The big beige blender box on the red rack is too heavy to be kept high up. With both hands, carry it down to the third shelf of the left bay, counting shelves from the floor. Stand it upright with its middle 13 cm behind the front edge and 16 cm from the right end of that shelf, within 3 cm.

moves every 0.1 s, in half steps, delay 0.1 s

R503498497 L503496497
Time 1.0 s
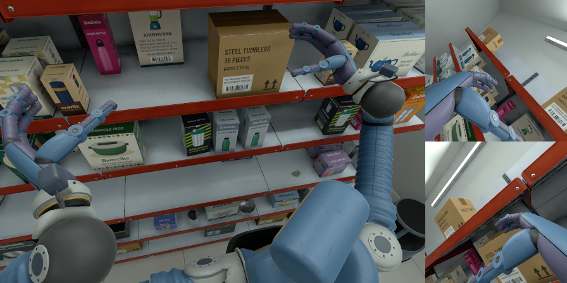C550 R558572386401494512513467593116t515473639i523611642m506611642r489611637e678662421 L448564324511487599599503489116t515527639i523389642m506389642r489389637e386657241

Lt508495502i500496499m500499500
Lt539472504i501482493m500490500r500495499
R506496497 L506498497t567433490i502471487m499467495r498480496
Lt560401465i503461475m499459490r495466489
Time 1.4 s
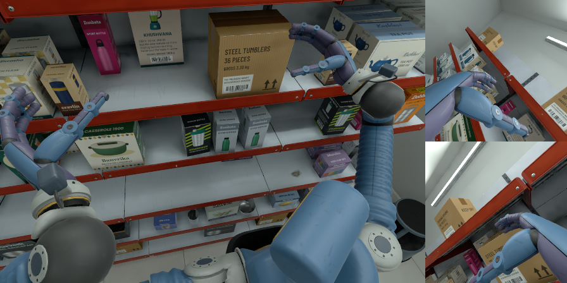C550 R558572386401494512513467593116t515473639i523611642m506611642r489611637e678661421 L448564324511487599599503489115t544509643i524376638m506381642r489385637e386657241

Lt514392447i502476483m498459482r493462480
Lt480423457i501488490m499474482r495476484
Li501492492m499487488r498489490
Lt485488495m500493492r499494494
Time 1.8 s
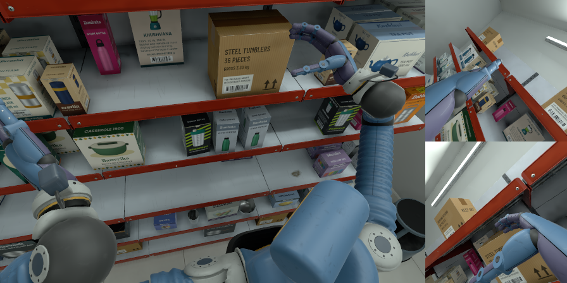C550 R558572386401494512513467593116t515473639i523611642m506611642r489611637e678661421 L449564324511487599599503489034t574388587i526345617m504332624r482343617e386657240

Lt491495498m500495494r499495495
Re514492492 Lm500496495
Re543476475 Lm500497497r500499499
Re566464462 Lm500496495
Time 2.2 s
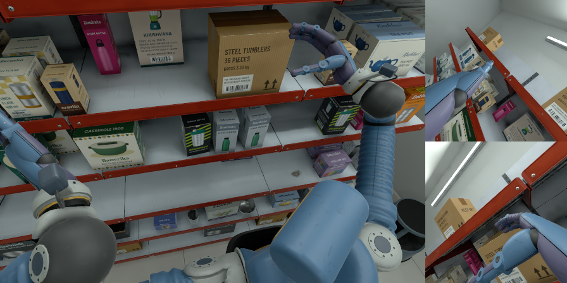C550 R558572386401494512513467593116t515473639i523611642m506611642r489611637e680661420 L448564324511487599599503489031t562380584i527339611m504330621r481337612e386657240

Re570460455
Re566460453 Lm500500499
Re559462455 Lm500502501
Re555460453 Lm500501501
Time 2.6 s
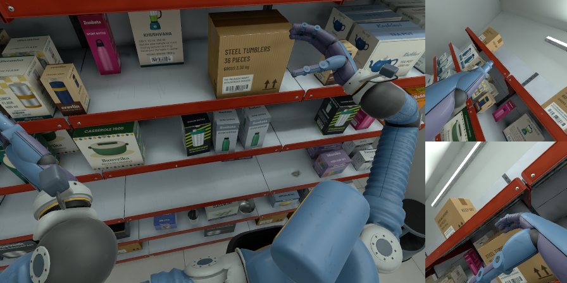C550 R559572386401494511513467593116t515473639i523611642m506611642r489612637e693653411 L449564324511487599599503489032t562380584i527339611m504327617r482337612e386657240

Re549462453
Re549462450
Re545464451
Re539462451
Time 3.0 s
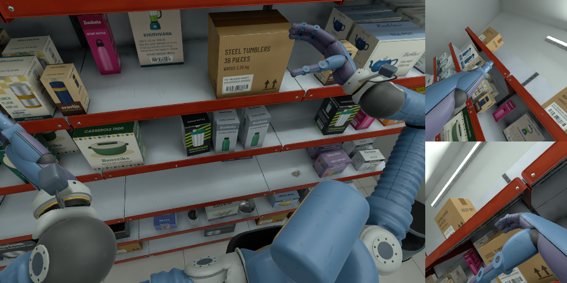C550 R558572386401494512513467593116t515473639i523611642m506611642r489612637e704645401 L448564324511487599599503489032t562380584i527339611m504327617r482337612e385658241

Re536464451
Re534464451
Re529468455
Re528466454
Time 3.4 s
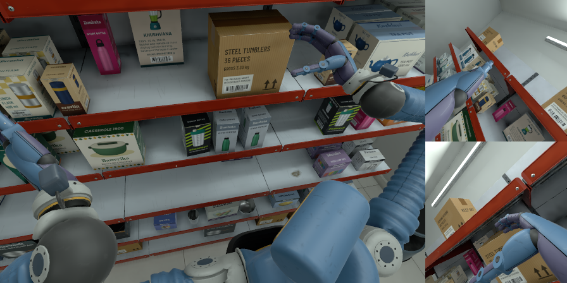C550 R558572386401494511513467593116t515473639i523611642m506611642r489612637e714635389 L449564324511487599599503489032t562380584i527339611m504327617r482337612e385657241

Re526466452
Re525466451
Re522470454
Re519470454
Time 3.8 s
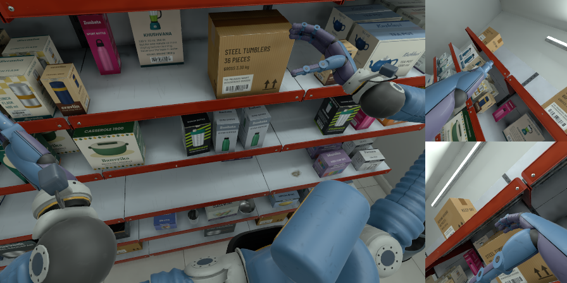C550 R558572386401494511513467593116t515473639i523611642m506611642r489612637e718630381 L448564324511487599599503489032t562380584i527339611m504327617r482337612e385658241

Re518470455
Re515470455
Re515470455
Re512470455
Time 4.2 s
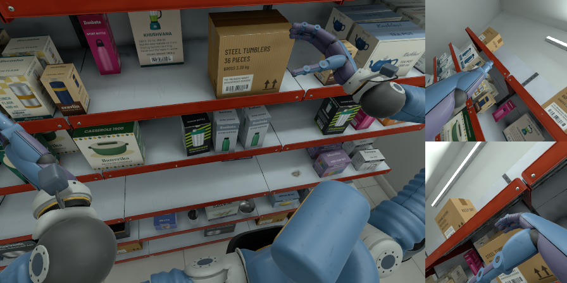C550 R558572386401494511513467593116t515473639i523611642m506611642r489612637e722624372 L449564324511487599599503489032t562380584i527339611m504327617r482337612e385657241

Re511470454
Re509472455
Re509472455
Re507472455
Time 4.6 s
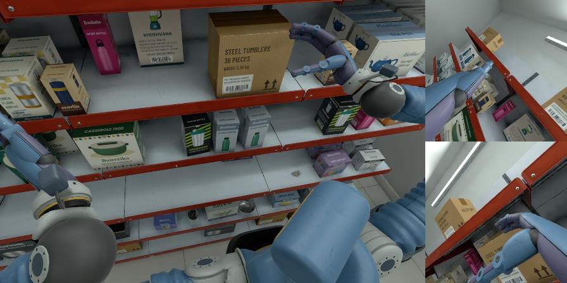C550 R558572386401494511513467593116t515473639i523611642m506611642r489612637e724618362 L449564324511487599599503489032t562380584i527339611m504327617r482337612e385658241

hold
hold
hold
R501498499 L503498503
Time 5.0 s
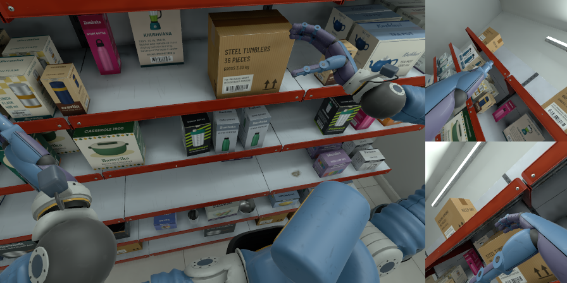C550 R558572386401494511513467593116t515473639i523611642m506611642r489612637e725614356 L449564324511487599599503489032t562380584i527339611m504327617r482337612e385658241

R490498490500496500500 L496508510501504501500
R474500478499492499500e478496532 L488522522503512503500
R447500465494484494500e458494557 L478544543506520506500
R423502455490478493500 L468564564507528507500
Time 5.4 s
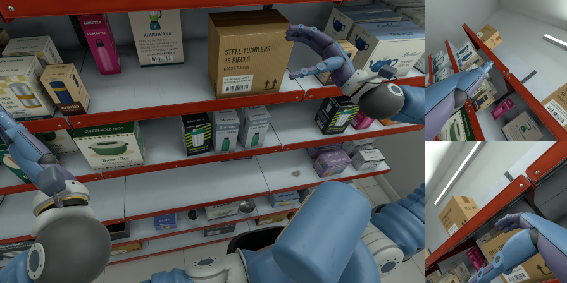C550 R555573383400495508509467594116t515473639i523611642m506611642r489612637e723613359 L447567327517486598599504484032t562380584i527339611m504327617r482337612e384663244

R402504447489474491500 L464578581511536506500
R396504444486476491500e423438530 L470584587513538504500
R401504451485480490500e418436521 L486580586514536500500
R409504460482484490500e418440518 L500568581516534496500
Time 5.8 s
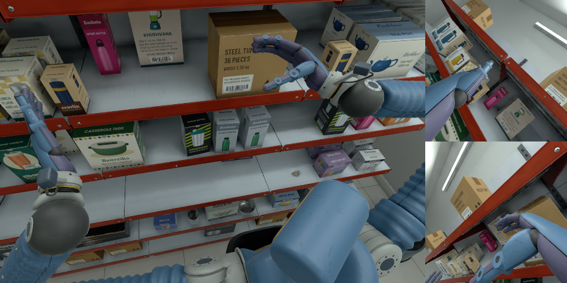C550 R533574372400502491491477597116t515473639i523611642m506611642r489612637e709605368 L441584345541480589591510460032t562380584i527339611m504327617r482337612e379695263

R419504473480490491500e416446517 L513556579514532495500
R422504486480494491500e416448514 L521546580514528492500
R424506501480500491500e415450512 L527536580513524490500
R425508514479504490500e413454511 L528526578512522489500
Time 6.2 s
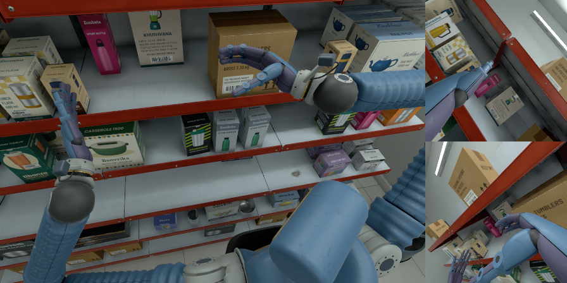C550 R515576367402507483483492598116t515473639i523611642m506611642r489612637e692593371 L444596361558468575581512442032t562380584i527339611m504327617r482337612e383720276

R427510525480510491500e415460510 L529514580510520487500
R430512534480514491500e416464508 L534506578507518487500
R435514543482518493500e418468507 L538498577504516487500
R440514550483520494500e418470504 L541490577502514490500
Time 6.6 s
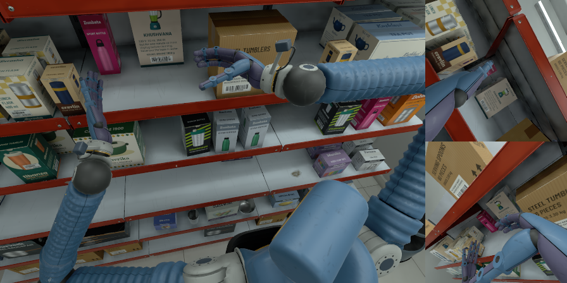C550 R499579374401512489490508599116t515473639i523611642m506611642r489612637e676585373 L451599378565459564573509432032t562380584i527339611m504327617r482337612e384725283

R444516560485522495500e418474504 L541484580499512493500e493462554
R446518565487526496500e416476505 L539478579496510496500
R451520570490528498500e416478503 L534474578490508498500e503464581
R452520571493528498500e416482503 L530472574487506501500e514476601
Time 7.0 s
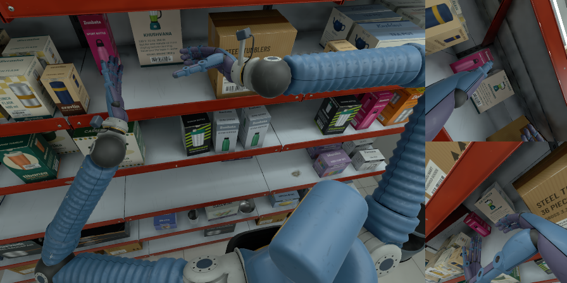C550 R486584388401516504507518598116t515473639i523611642m506611642r489612637e660579374 L459596395568456558567505426032t562380584i527339611m504327617r482337612e383716295

R455520577496530501500e414484503 L525472575481506507500e512464588
R453520584499532501500e408486502 L521470577476508512500
R454520588503534503500e402490502 L510472571467508518500
R454520588507534504500e400496502 L497478564461506523500
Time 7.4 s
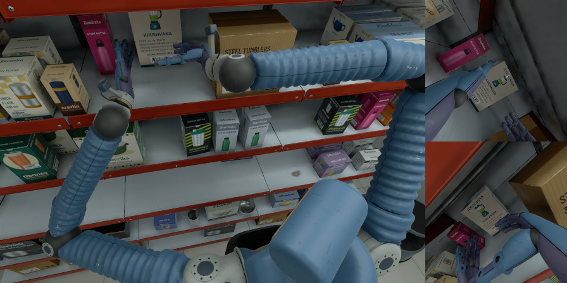C550 R475589407404516525528521594116t515473639i523611642m506611642r489612637e643576374 L463591412574469560562497421032t562380584i527339611m504327617r482337612e385707313

R460518583511532506500e402500502 L482484551458506526500
R466512571513528507500e409502501 L474490536458506526500
R476508553511520506500e429504501 L474494519467504523500
R487504532508514503500 L483496505476502518500
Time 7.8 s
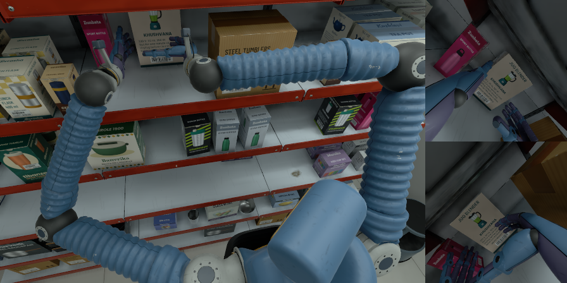C550 R466593425412510546547516587116t515473639i523611642m506611642r489612637e625575374 L459591423580500560559485421032t562380584i527339611m504327617r482337612e385690321

R500500514506508503500 L493496498487500510500
R504496501 L501496496496500504500
L503496497
hold
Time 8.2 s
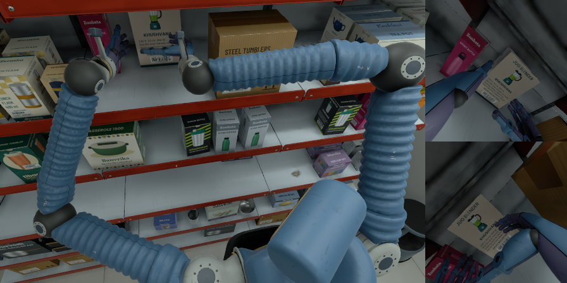C550 R465593428414507550550514585116t515473639i523611642m506611642r489612637e620575374 L457592423580510559560482422032t562380584i527339611m504327617r482337612e386685323

R501496499
L503496497
hold
R506494494 L506494494
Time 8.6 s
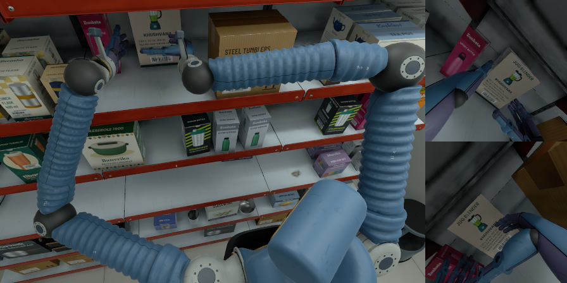C550 R465593429414507550550514585116t515473639i523611642m506611642r489612637e620575374 L457592423580510559560482422032t562380584i527339611m504327617r482337612e386685323

L509492495
R507494496 L509492495
L506494497
hold
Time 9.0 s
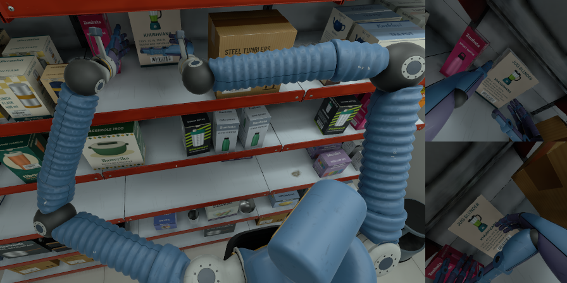C550 R465593428414507550550514585116t515473639i523611642m506611642r489612637e620575374 L458591423580510559560482422032t562380584i527339611m504327617r482337612e386685323

hold
hold
Rt508505502i500504499m500501500
Rt539529504i501518493m500509500r500505499
Rt567567490i502529487m499533495r498520496
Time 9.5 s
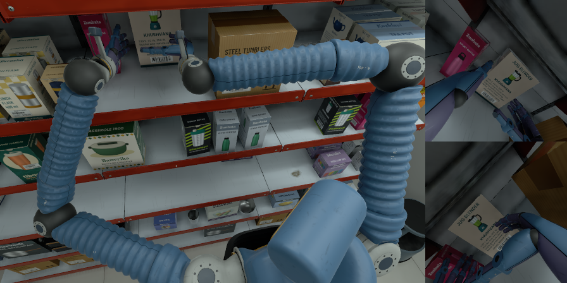C550 R465593428414507550550514585116t522477640i523614641m506612642r489612637e620575374 L457591423580509559560482422032t562380584i527339611m504327617r482337612e386685323

Rt560599465i503539475m499541490r495537487
Rt514608447i502524483m498541481r494535484
Rt480577457i501512490m499526483r495523485
Ri501508492m499514487r497512489
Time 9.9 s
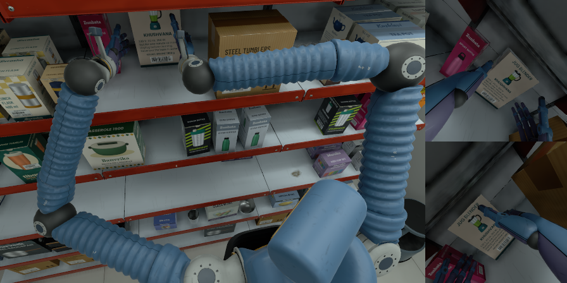C550 R465593428414507550550514585047t587596596i526654618m504662627r484653623e620575374 L458591423580509559560482422032t562380584i527339611m504327617r482337612e386685323

Rt486511495m500506493r499508492
Rt491505498
R503498506r500502498 L504494504
R501502518503498500500 L505490517501498501500
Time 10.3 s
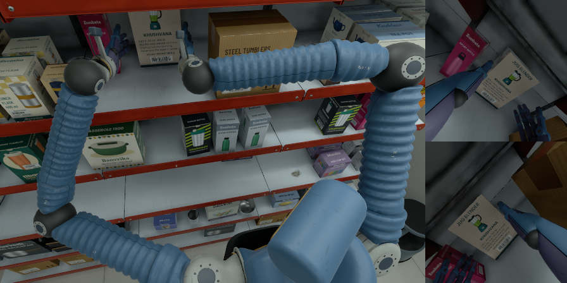C550 R465593428414507550550514585032t564619584i527661611m504672617r482663613e620575374 L457591423580509559560482422032t562380584i527339611m504327617r482337612e386685323

R499506531506498500500 L506488530504496501500
R501510538507498499500 L505488537
R498510538508498500500 L505486537503496500500
R498508535507498502500e483516519 L505484534504496501500
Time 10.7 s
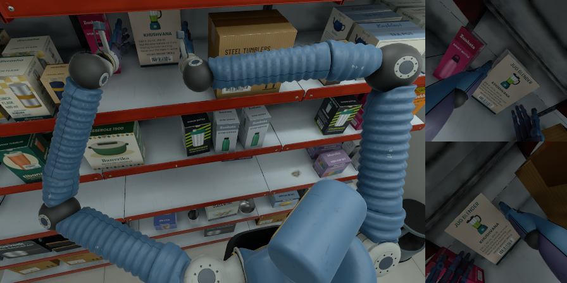C550 R464595435413506549549510586031t562620584i527661611m504672617r482663612e619577377 L458590430579509561561483423032t562380584i527339611m504327617r482337612e388684328

R495506530506498500500e480514517 L509486530504496501500
R492504524506498500500e477514517 L514488526504498502500
R486502514e471512514 L521490519503498500500
R482500501e467510506 L527494510
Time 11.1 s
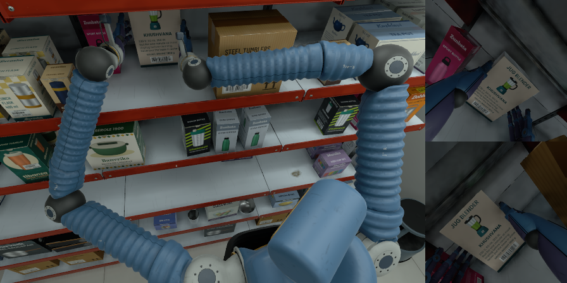C550 R462597442412503548548506588031t562620584i527661611m504672617r482663612e618580380 L459588437578508563563486424032t562380584i527339611m504327617r482337612e390683333

R480496494e467508504 L531496503
R483496491m500499501e469508502 L531496501i500501501m500502502
R486496488m500499502 L527496496i500503503r500503504
R492498480501494501500r500495505 L521496491i500505506m500505506r500504505
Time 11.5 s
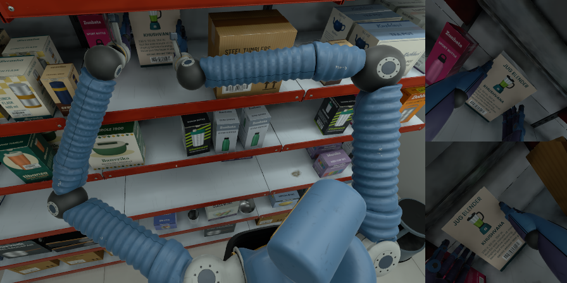C550 R459597442413504549549506587035t562620584i527665606m504675614r482667607e613580380 L462587438576508565565486425036t562380584i527334605m504323612r481333606e392682336

R496496470501492501500i500495506m500497504r499494507 L516496479i500505506
R498496460500490500500i500494507m500495506r499493508 L513496468i500506507m500506508r500506508
R497496450500488500500i500493508r499494507 L511496459i500507508m500507509r500507508
R497494442499488501500i500493509m500494507r499493508 L511494454m500508510r499508509
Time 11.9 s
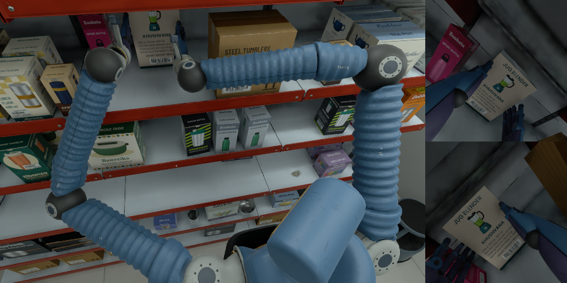C550 R459597438412504547547505588036t562620584i527665605m504676613r482667607e614580379 L462588435575508565566487426036t562380584i528334605m505323611r482332606e391682335

R496494438499488501500i500492509m500493508r499493508e499496496 L509494449m499509510r499509510
R496496435499488501500i500491510m500492509r499492509e500494494 L510494446i500507508m500509510
R496496429499486501500i500490511m500492510e501496496 L510496444i500507509m500510511r500508510
R496496426499484501500i500491510m500491510r499492509e503498497 L511496439i500507509m500511512r500509510
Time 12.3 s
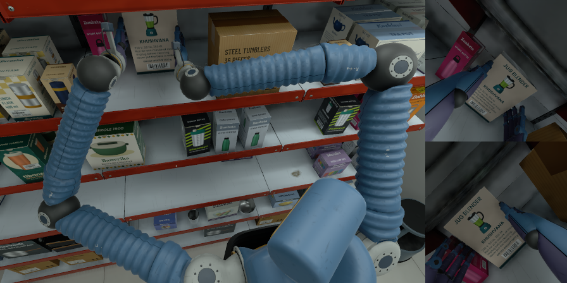C550 R459597427410503542543506590035t562620584i527664606m504675614r481666607e617577376 L461587425575508566566487426035t562380584i527336607m504324613r481334608e388682328

R496494421497484500500i500491510m500491510r499492509e503496494 L513494432499508499500i500508510m500512512r500510512
R496492415494484500500i500491511m500490511r499492510e500494492 L513492427497508497500i500511512m500512513r500511512
R495490411493486501500i500490511r499491510 L514490422494510497500
R493488412492486500500i500489512m500490511r500490512 L516490424494510497500i500510511m500511512
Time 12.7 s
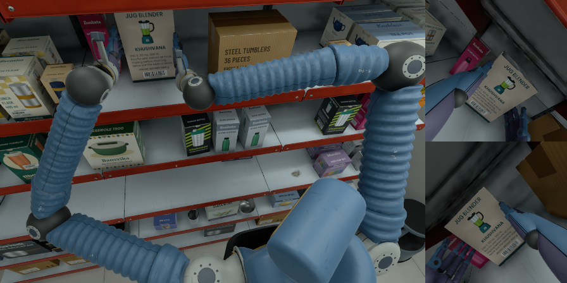C550 R460596411407505537537509592034t562620584i527664607m505675615r481666608e620574372 L459587409574509567567484428032t562380584i527339610m504327617r481337612e384681316

R492488414492488500500i500488513m499489511r500489512 L517490428494510497500
R492488419492488500500i500488513m499489511r500488512e490494487 L518490432493512498500r501509509
R490488423492486500500i500488513m500489512r501488512e490494487 L518490435493512498500i501509509m501511511
R490488426492486500500i500488512e492496491 L518490438494512497500
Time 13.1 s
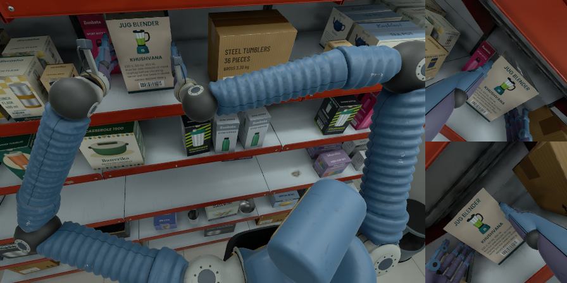C550 R460595396407508535536513592033t562620584i526662610m504673616r481664611e621570366 L458586395573511567568480429032t562380584i527339611m504328617r481337612e382678308

R492488428492486500500i501488513m500489511e490498496 L520490440494512497500
R490488429492486500500i501488512r501489512e490500498 L518490441494514497500r502509509
R490488432491486503500i501488512m499489511e488508514 L519490445494514497500
R490490435493486501500i502488512e482522536 L519492448
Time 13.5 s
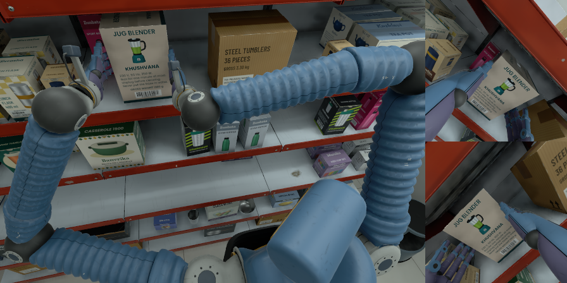C550 R460593384406511533535518592031t562620584i526661611m504672617r481663612e621569362 L458585383573513567568477430031t562380584i526339611m504328617r481337612e380676302

R490490446493486501500r502489511e484524541 L519492457497512497500i502509509
R490492455 L520494466
R491492467497486503500m499490510 L522494479499514499500
L521494488499514499500r502509510
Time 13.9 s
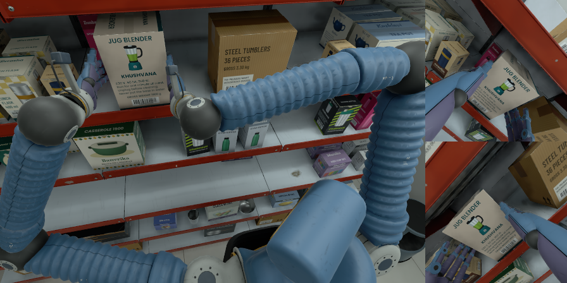C550 R460593377406512533534521592031t562620584i526660612m504672618r481663612e620570365 L458584376573514567568475431031t562380584i527339611m505328617r482337612e380675298

Ri503489511
L523496500
Rm499491509r503490510
Ri504490510 Li502509509
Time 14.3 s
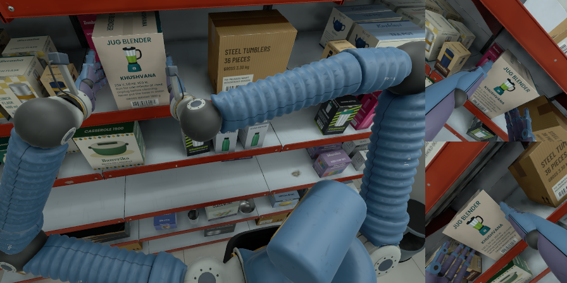C550 R460592376406512532534522591031t562620584i526660612m504671618r481662613e620570364 L457584375573515567568475432031t562380584i527339611m505328617r482337612e380675298

Rr503490509 L523496506r501509509
R490498496i504490509m499492509
Rm499492508r502491509 Lm499510511
Ri503491508m499493508r502490509 Li503509509r502509509
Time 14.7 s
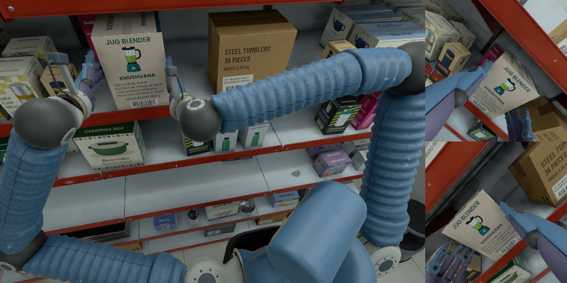C550 R460592376406513532534521591030t562620584i527659613m505671619r482661613e619570364 L457584375572515568569475432031t562380584i527339611m504328618r481337612e380674298

R494496494m498493507 L518498505
R504496496i503491509r502491509 L507498502m500509510
R514496500i503491509r502493508 L494496500m499510510r502509509
R522492509496488501500m498495504 L484494504500516497500i502508508m499511510
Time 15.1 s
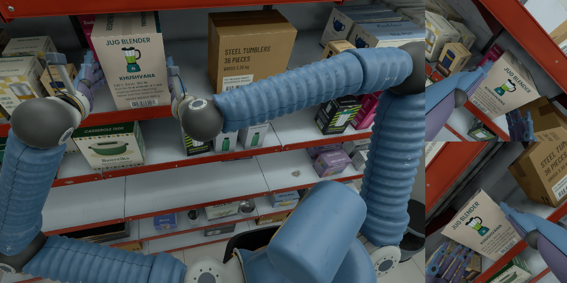C550 R461593376406512531533522592028t562620584i527657615m504669622r482659616e620570365 L456584374573515567568474432029t562380584i527342613m504330621r482340615e379675297

R524486519493490501500i503495505r502496504 L481494512497514497500i502505505m500507506
R515484530489492500500i501496503m499502499r501496504 L487492527493510496500i502501502m501503502r502502502
R504482535486494497500i500501499m501506494r499505495 L492492538489506497500i500500501r500501501
R498480535485496495500i498509492m501506494r498508492 L495492541487504496500i499494494m501500499r499499499
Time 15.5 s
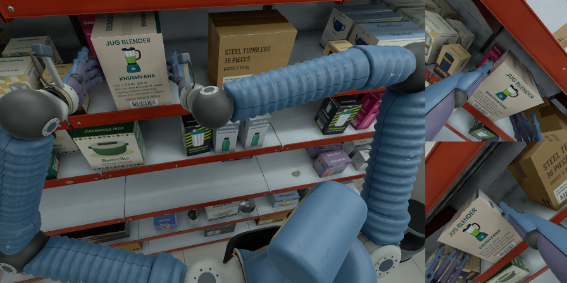C550 R464591380405515527530528591024t562620584i530650621m503667623r484653622e626573370 L452583378576516563565470430024t562380584i529346619m504336626r484345620e379676298

R497478531483496497500i498509491m501504495r498508492e488512520 L495492538487502496500i497496496m501501501r499498498
R497478528484498498500i498506493r499504496 L496490534489502497500i498494493m500499499r499497497
R497476528486500497500 L496488534489500497500m500498498r499493493
R498478530485500495500 L495490535489500497500m500497497
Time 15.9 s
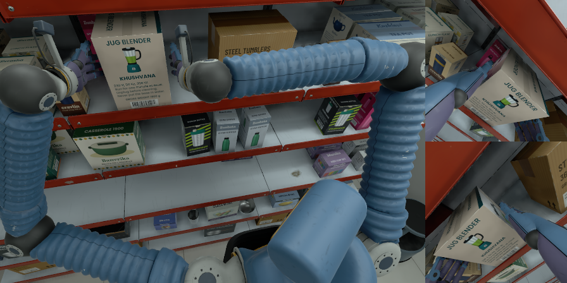C550 R462587388405520523529538588031t562620584i527660612m504672618r482663613e626575375 L450582386577520561563462432027t562380584i527341613m504335625r482343618e381673307

R498480532483498497500i500501500 L496490537489500497500m500494495
R496480534484498498500 L496492537489500497500m500495495
R497480531486500497500 L496490537489498497500m500496496
R497480528486500497500 L496490534489498500500
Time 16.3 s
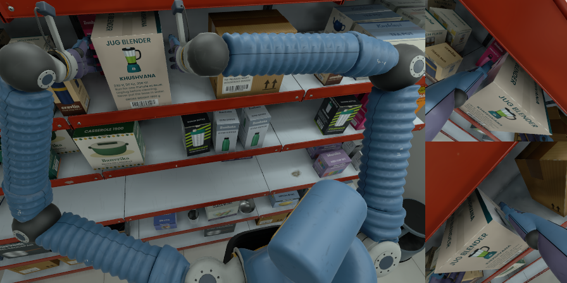C550 R461584395405525519529547583031t562620584i527661611m504672617r482663613e624579379 L448582395577523559562455436031t562380584i527339611m504329619r482338613e384670315

R495480527486498497500 L499490531490498498500m500499499
R488480522487498498500 L508492528490498498500
R480484514490500498500 L519492526493500498500
R473490501 L529494516
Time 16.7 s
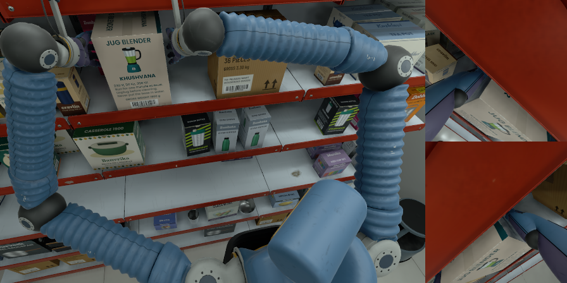C550 R458581401406529516530554579031t562620584i527661611m504672617r482663613e620582383 L448581402577527558562449440031t562380584i527339611m504328617r482338613e387666321

R472496491 L534494506
R475496488i500501499r500501499 L537496504500500500500
R473496487m501498503 L541496505m500502503
R475498485m501497504r500499501 L541498505i500502503m500503504r500503504
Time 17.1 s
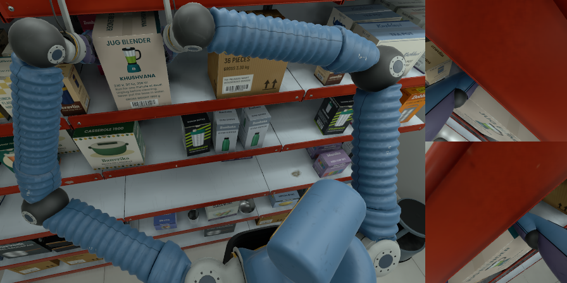C550 R454580401406528518531556577034t560621583i527664607m503676613r481666608e616582382 L451580403577526558562448442033t561379583i527337608m504325614r482334609e388664325

Rt503499501i501498502 L540498504t502501501i500503504r500504505
R476496487i501497503m501494507r501497503 L538494505i500504505m500503504
R473488487t503499501m502494508r501496504 L538486505m500504504r500506507
R475478485t503498501i501495505m502493509r502494507 L538476505t501501501i501504505r501507507
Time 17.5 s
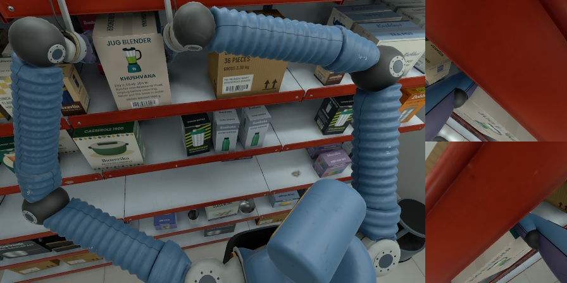C550 R455579401406528518531557576034t561621583i527664607m502676613r480667607e616582382 L451579403577526558562447442034t562379584i526337608m503324614r481334608e388664325

R475468485t503498501i501494506m504493508r502494506 L537466504t503501501i502505505m501505505r502507508
R476464484t499500501m505494508 L538462502i503505506m502507508r502508509
R478466483t503498501i502495505m505494507r503495506 L540464501i503506507r503507508e514476520
R476474481i501492508m505493508r503492509e456498486 L540472501t503502500i503507508m503507508r503508509e511480514
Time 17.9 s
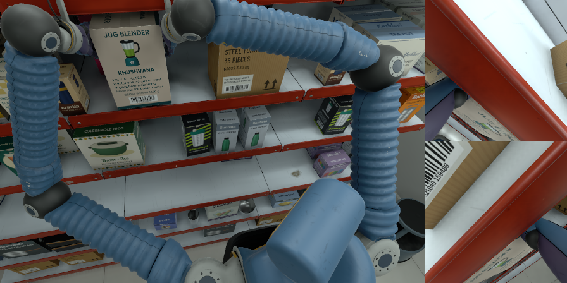C550 R455573402406528518532557576034t560621584i526663607m502676613r480666607e614581381 L451574404577525558561446442034t562380584i525337608m502325614r480334608e390660328

R475484485t504498500i501492509r503492510 L538482502i504507507m503507508
Rt506498500i501491510m504491509r503490511 Lt502501500i503507507m503508509r503508509
Ri500491510m504490510r502490511 Lt502501500i502507508r502508510
R473498487t506497500i500494507m504489511r502493509 Lt504502501m501508510r502509510
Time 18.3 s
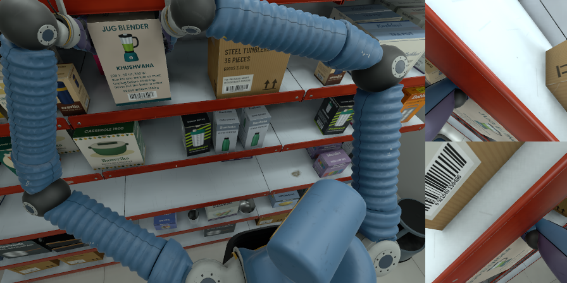C550 R455571401406528519532557575032t561621584i528662609m504674615r482665609e614580379 L451571403577526559562446443033t560379583i528338609m505325614r482335609e391657328

Ri500494507r502492509 Lt503501501i501508509m501509510r502510512
Rt505498500i500494508r502491510 Lm501510511r502511512
Rt504498501r501490511 Lt503501500
Rt504498501i499493508m503489511 Lt503502500i502508509m502510511r503509510
